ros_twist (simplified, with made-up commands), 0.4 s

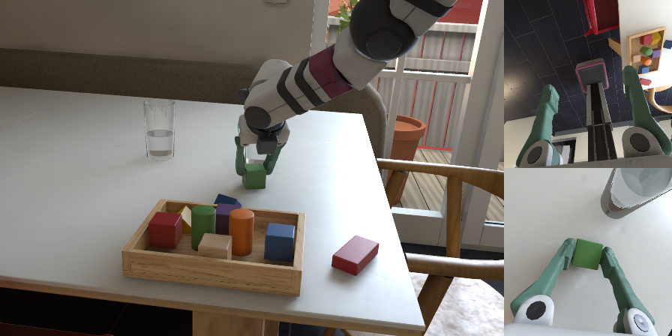R 366 -627 43, 17 -47 -87, -94 -34 0, 39. L 523 -69 437, 0 0 -100, 0 -100 0, 100. Camera 268 271 386, 11 -93 -36, -99 -13 5

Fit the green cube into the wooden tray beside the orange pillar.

right_twist: {linear: {x: -0.001, y: 0.007, z: 0.011}, angular: {x: 0.00, y: 0.00, z: -0.01}}
right_gripper: {position: 0.030}
left_twist: {linear: {x: 0.000, y: 0.000, z: 0.000}, angular: {x: 0.00, y: 0.00, z: 0.00}}
left_gripper: {position: 0.100}
